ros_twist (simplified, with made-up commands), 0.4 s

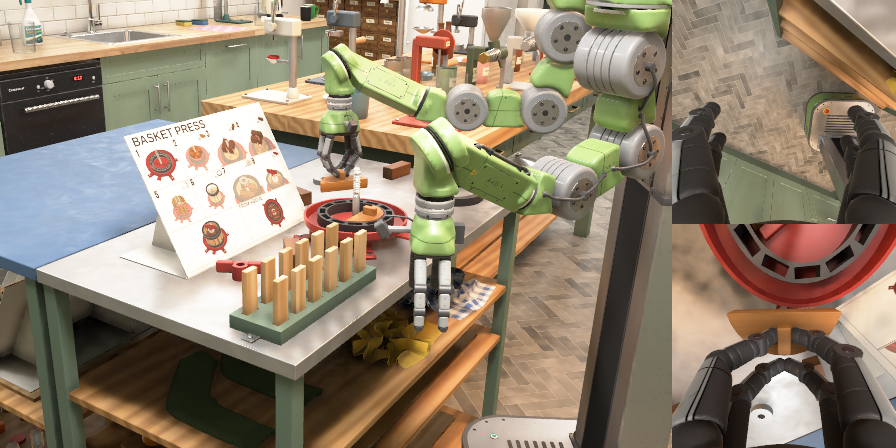R 571 -223 110, -1 3 -100, 90 44 0, 8, tips 19 -11 146, 18 12 146, -18 5 145, -18 -5 145. L 404 428 91, 0 0 -100, 0 -100 0, 126, tips 18 74 147, 18 -74 147, -18 -74 147, -18 74 147. Base. Camera 521 1514 630, 3 -93 -36, -100 -4 2

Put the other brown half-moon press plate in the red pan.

right_twist: {linear: {x: 0.005, y: 0.158, z: 0.018}, angular: {x: 0.01, y: 0.01, z: 0.67}}
right_gripper: {position: 0.000}
right_thumb: {thumb_x: 0.000, thumb_y: 0.000, thumb_z: 0.000}
right_index: {index_x: 0.000, index_y: 0.000, index_z: 0.000}
right_middle: {middle_x: 0.000, middle_y: 0.000, middle_z: 0.000}
right_ring: {ring_x: 0.000, ring_y: 0.000, ring_z: 0.000}
left_twist: {linear: {x: 0.000, y: 0.001, z: 0.000}, angular: {x: 0.00, y: 0.00, z: 0.00}}
left_gripper: {position: 0.126}
left_thumb: {thumb_x: 0.000, thumb_y: 0.000, thumb_z: 0.000}
left_index: {index_x: 0.000, index_y: 0.000, index_z: 0.000}
left_middle: {middle_x: 0.000, middle_y: 0.000, middle_z: 0.000}
left_ring: {ring_x: 0.000, ring_y: 0.000, ring_z: 0.000}
cmd_vel: {linear: {x: 0.000, y: 0.000}, angular: {z: 0.000}}
